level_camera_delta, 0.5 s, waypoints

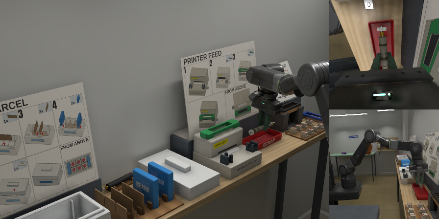R 387 703 1666, -7 99 8, -66 -10 75, 19. Camera 780, 0 35 94, 100 1 0

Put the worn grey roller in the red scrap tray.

R497515503501500500481
